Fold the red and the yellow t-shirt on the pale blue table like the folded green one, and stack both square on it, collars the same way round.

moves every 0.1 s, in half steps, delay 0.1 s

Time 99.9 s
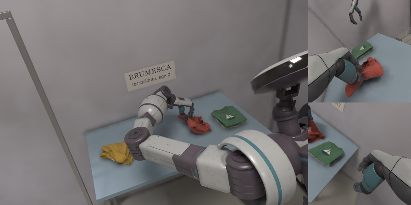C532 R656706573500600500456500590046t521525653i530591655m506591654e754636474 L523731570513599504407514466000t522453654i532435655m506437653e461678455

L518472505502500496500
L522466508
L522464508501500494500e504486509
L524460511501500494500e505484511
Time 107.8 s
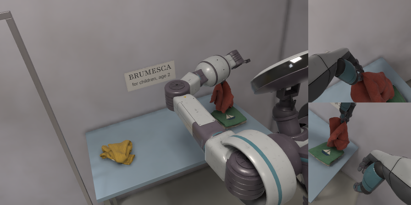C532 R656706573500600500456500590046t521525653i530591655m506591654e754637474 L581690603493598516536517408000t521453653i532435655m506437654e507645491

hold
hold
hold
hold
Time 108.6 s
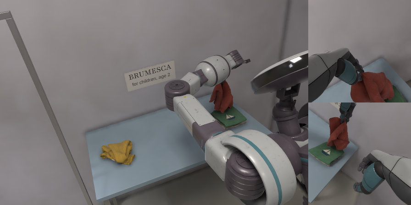C532 R656706573500600500456500590046t521525653i530591655m506591654e754637474 L581690603493598516536518408000t521453653i532435655m506437654e507645491

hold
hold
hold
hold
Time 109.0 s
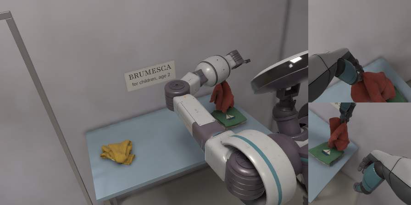C532 R656706573500600500456500590046t521525653i530591655m506591654e754637474 L581690603493598516536518408000t521453653i532435655m506437654e507645491

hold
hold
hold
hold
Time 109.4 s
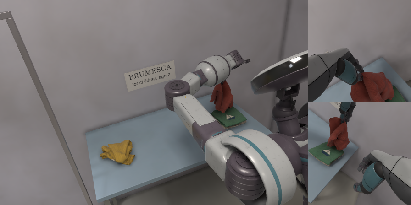C532 R656706573500600500456500590046t521525653i530591655m506591654e754637474 L581690603493598516536518408000t521453653i532435655m506437654e507645491

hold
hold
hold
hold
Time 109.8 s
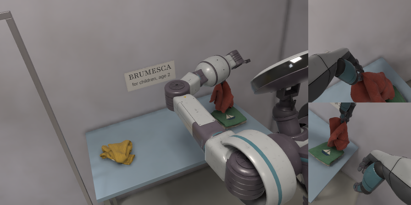C532 R656706573500600500456500590046t521525653i530591655m506591654e754637474 L581690603493598516536518408000t521453653i532435655m506437654e507645491

L499498498
L496498493
L490500488
L483500480497500499500e476490489
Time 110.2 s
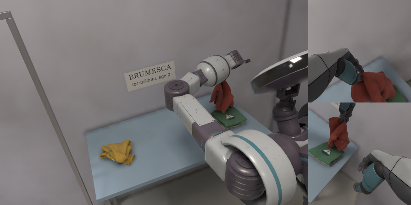C532 R656706573500600500456500590046t521525653i530591655m506591654e754637474 L580690601493598516536518408000t521453653i532435655m506437654e506645490

L476500470
L471498462497500499500
L467502457496500498500
L466500458
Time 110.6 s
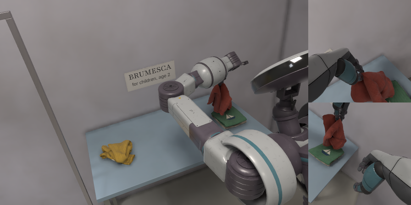C532 R656706573500600500456500590046t521525653i530591655m506591654e754637474 L574690594494599515536516408000t521453653i532435655m506437654e497644487

L466500458496500498500
L467500457e456496476
L465498456496502500500e454492473
L465498456496502500500e455490472
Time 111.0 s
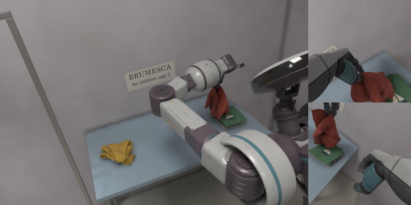C532 R656706573500600500456500590046t521525653i530591655m506591654e754637473 L568690585495599514535514408000t521453653i532435655m506437654e488644482

L465498456
L467500457496500498500
L467502457
L466500458496500498500
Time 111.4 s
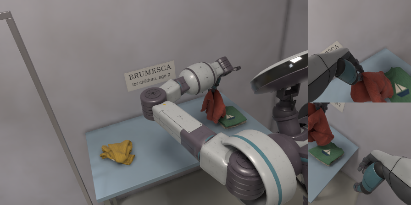C532 R656706573500600500456500590046t521525653i530591655m506591654e754637473 L561690576496599512535513407000t521453653i532435655m506437654e479644475

L467500457e462498470
L466500455496500500500e459494467
L466498455496500500500e462494467
L466498458494500499500e465496468
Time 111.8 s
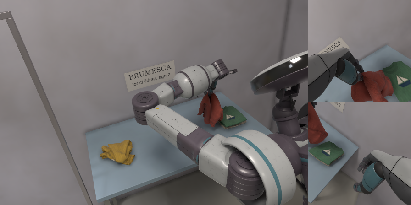C532 R656706573500600500456500590046t521525653i530591655m506591654e754637473 L554690567496599510535511407000t521453653i532435655m506437654e470643469

L466500458
L465500456
L466500455497500499500
L463500455
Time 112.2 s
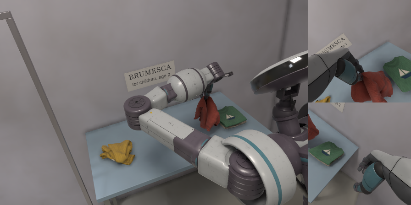C532 R656706573500600500456500590046t521525653i530591655m506591654e754637473 L547690558497600509535509407000t521453653i532435655m506437654e463644461

L461500454494500499500e463494457
L457500452
L456498450
L455502448497500499500
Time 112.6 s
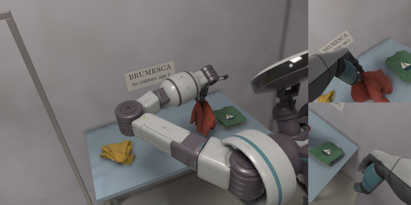C532 R656706573500600500456500590046t521525653i530591655m506591654e754637473 L538690548497600507535507407000t521453653i532435655m506437654e455644451

L453502449e462500446
L454502451496500498500e464500445
L456500450e465500442
L456500450496500498500e466502441
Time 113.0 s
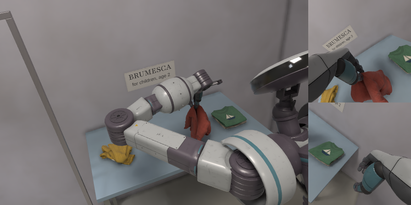C532 R656706573500600500456500590046t521525653i530591655m506591654e754637473 L529691538498600505535506406000t521453653i532435655m506437654e447644440

L456502450e468500440
L459504451496500500500
L461502451
L463502455497500499500
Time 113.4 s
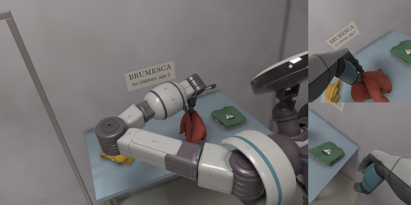C532 R656706573500600500456500590046t521525653i530591655m506591654e754637473 L521691528498600504534504406000t521453653i532435655m506437654e440645427

L465504456496500498500
L470506457
L474506460497500499500e483500451
L481506463497500499500e488496460
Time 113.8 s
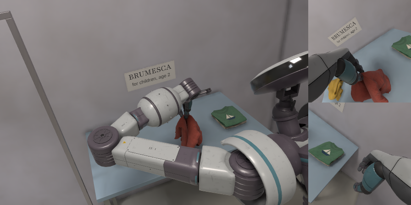C532 R656706573500600500456500590046t521525653i530591655m506591654e754637473 L514692519499600502534502406000t521453653i532435655m506437654e436646416

L485504467
L493506467497500499500
L498508471496500500500
L501518473
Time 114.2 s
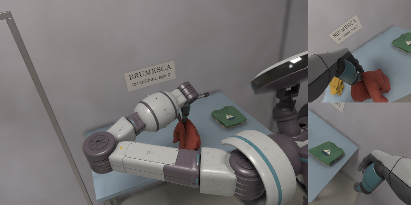C532 R656706573500600500456500590046t521525653i530591655m506591654e754637473 L512694512499600501534501406000t521453653i532435655m506437654e434646410

L505528478497500499500
L508538478
L507540481
L506536487
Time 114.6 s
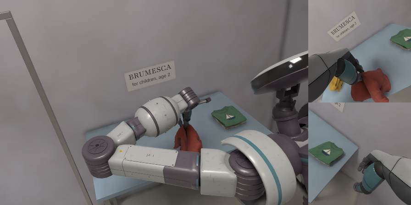C532 R656706573500600500456500590046t521525653i530591655m506591654e754637473 L513700508500600500534500406000t521453653i532435655m506437654e433650408

L503524491e500506496
L502512496e497498495
L501504497
hold
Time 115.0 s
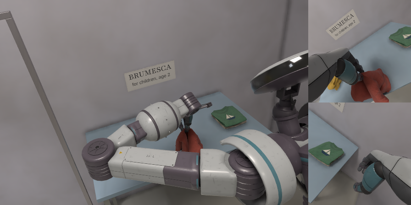C532 R656707573500600500456500590046t521525653i530591655m506591654e754637474 L514704506500600500534500406000t521453653i532435655m506437654e433651407

hold
hold
hold
hold
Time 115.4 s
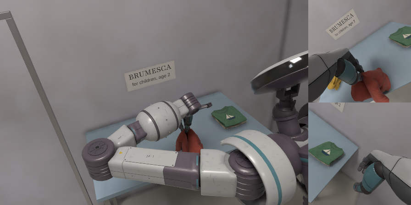C532 R656706573500600500456500590046t521525653i530591655m506591654e754637474 L514704506500600500534500406000t521453653i532435655m506437654e433651407

hold
hold
hold
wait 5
L502504496
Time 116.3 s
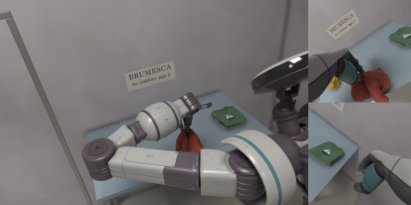C532 R656706573500600500456500590046t521525653i530591655m506591654e754637474 L514704506500600500534500406000t521453653i532435655m506437654e433651407

L505508490
L507514481
L508518478
L507524481
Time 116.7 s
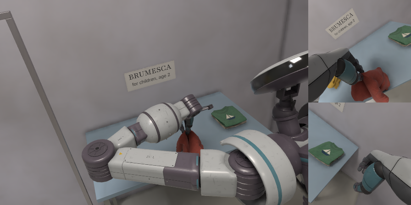C532 R656706573500600500456500590046t521525653i530591655m506591654e754637474 L515706503500600500535500406000t521453653i532435655m506437654e433652406

L503528491
L499530503
L494532513
L491532523
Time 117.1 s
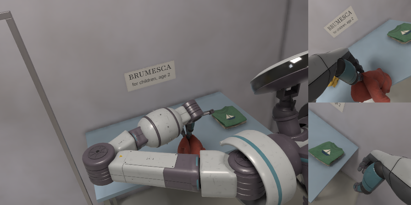C532 R656706573500600500456500590046t521525653i530591655m506591654e754637473 L515712503500600499535500406000t521453653i532435655m506437654e433656406

L490530528e502510511
L489530531e504510514
L487530532e503510512
L489530531e503512512
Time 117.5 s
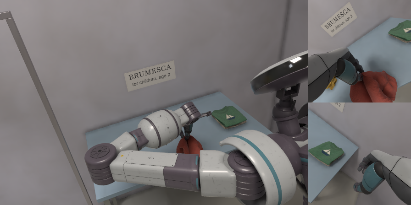C532 R656706573500600500456500590046t521525653i530591655m506591654e754637474 L513719509500600499535499406000t521453653i532435655m506437654e434658409

L491526530
L490524528
L490524528
L488524529
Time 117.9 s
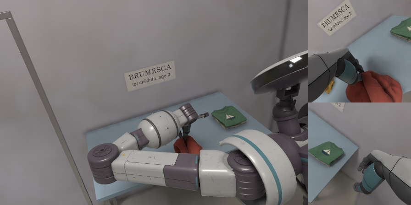C532 R656706573500600500456500590046t521525653i530591655m506591654e754637474 L511724515500600499534499406000t521453653i532435655m506437654e435661411

L489524531
L487524532
L489522531
L487522532e505506516
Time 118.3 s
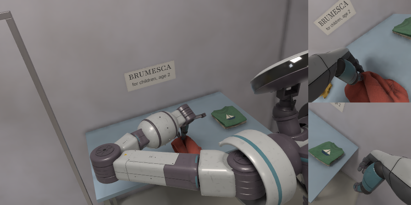C532 R656706573500600500456500590046t521525653i530591655m506591654e754637474 L508729522500600499534499406000t521453653i532435655m506437654e436663414

L487520532e506506517
L487520532e505506516
L489522531e505508516
L489520531e505506516
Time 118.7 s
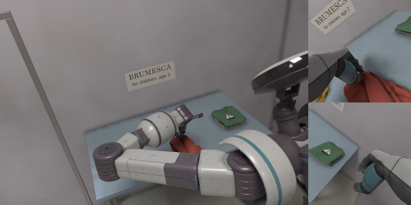C532 R656706573500600500456500590046t521525653i530591655m506591654e754637474 L506733528500600499535499406000t521453653i532435655m506437654e437664418

L487520532
L487520532
L490522533
L487522532
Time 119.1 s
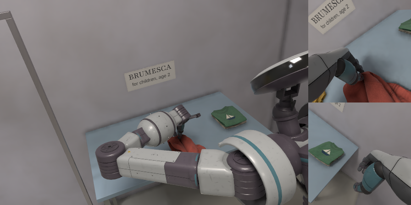C532 R656706573500600500456500590046t521525653i530591655m506591654e754637474 L503737535500600499534499406000t521453653i532435655m506437654e439666422

L486520533
L488518534
L488518534e508502519
L487518532
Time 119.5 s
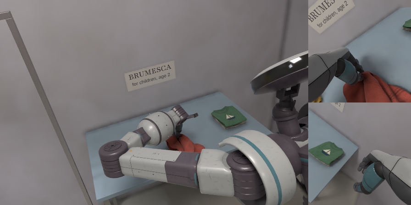C532 R656706573500600500456500590046t521525653i530591655m506591654e754637474 L501741542500600499535499406000t521453653i532435655m506437654e440668425

L487518532
L491518530
L489516526
L491512520
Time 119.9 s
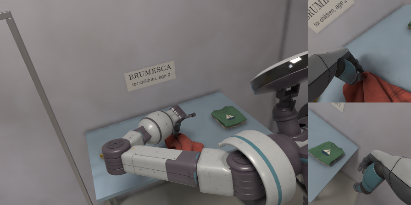C532 R656706573500600500456500590046t521525653i530591655m506591654e754637473 L498745548500600499535499406000t521453653i532435655m506437654e442670429

L494506513
L499504506
hold
L500500500
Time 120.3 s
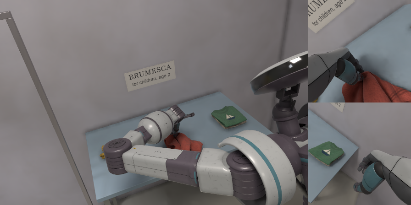C532 R656706573500600500456500590046t521525653i530591655m506591654e754637473 L498746550500600499535499406000t521453653i532435655m506437654e443671430

hold
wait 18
L500498500t503479491i497512494m500500498
Lt501504498i498489500m500486500
L500496500t501522500i499475499m500480501
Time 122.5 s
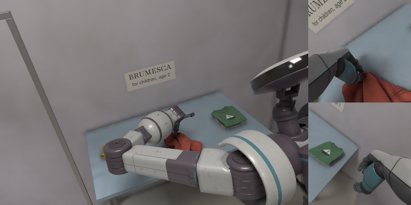C532 R656706573500600500456500590046t521525653i530591655m506591654e754637473 L498745550500600500535500406000t520452653i531434655m506435653e443670430

Lt502525501i500475500m500475501
L500496500i500481499
Lt500508500i500493500m500491500
L500496500t500501500
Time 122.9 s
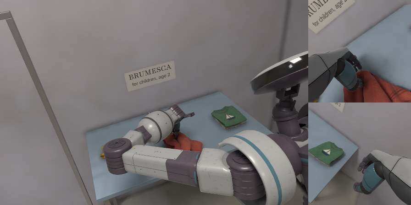C532 R656706573500600500456500590046t521525653i530591655m506591654e754637473 L498745550500600500535500406046t522475653i530409654m506409654e443670430

hold
L500496500i500501500
hold
hold
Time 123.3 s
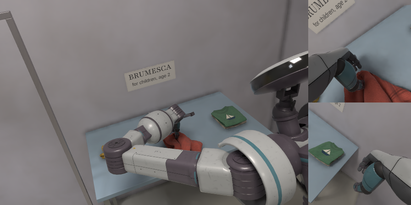C532 R656706573500600500456500590046t521525653i530591655m506591654e754637473 L498744550500600500535500406046t522475653i530408655m506408654e442670430

L500498500
hold
hold
hold
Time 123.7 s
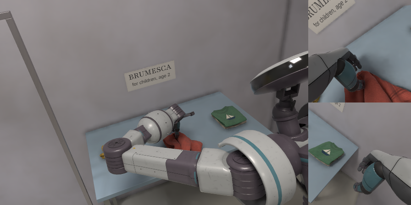C532 R656706573500600500456500590046t521525653i530591655m506591654e754637473 L498744550500600500535500406046t522475653i530409655m506408654e442670430

R491500497500498500500 L500496500
R480502491500496500500 L500490500
R464504485500494500500 L500480500e497484499
R449506480500490500500 L499472498e496480498
